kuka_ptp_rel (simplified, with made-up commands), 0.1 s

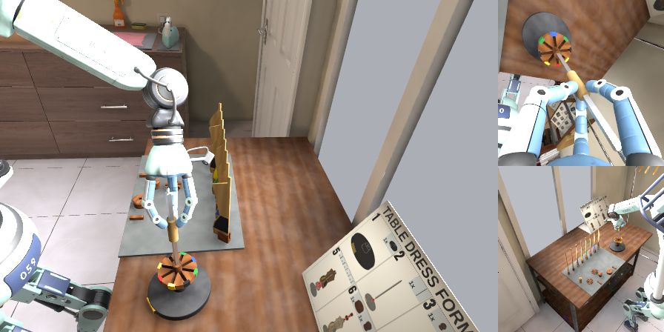R joints -6 10 104 -37 61 110, 451 -81 251, 7 -51 -86, 9 -85 52, 17, tips 0 -14 146, 14 9 147, -16 10 147. Torso joints 226. Base. Camera 554 -508 717, 8 79 -61, 100 -4 7

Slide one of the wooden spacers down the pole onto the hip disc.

PTP_REL {A1 0.01, A2 1.91, A3 1.17, A4 -1.26, A5 -2.38, A6 2.30}
GRIP(1.6)
